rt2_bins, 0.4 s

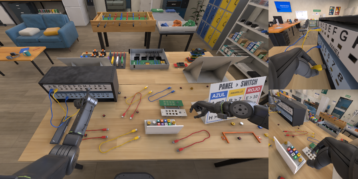R 414 -321 229, -11 33 -94, 95 32 0, 12, tips 13 22 105, 13 57 106, 5 36 62, -8 34 56, -18 33 50. L 590 384 102, 62 16 -77, 25 -97 0, 4, tips 9 -25 105, 14 -46 106, 6 -37 55, -8 -35 49, -18 -34 45. Base. Head 0 48. Camera 132 -2 741, 67 0 -75, 0 -100 0

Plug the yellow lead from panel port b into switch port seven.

0 128 128 128 128 128 128 217 128 128 128 128 128 128 128 128 128 128 128 128 128 128 128 134 129 124 128 128 128 255 128 129 128 128 127 129 128 127 127 128 128 127 128 128 127 128 128 128 128 128
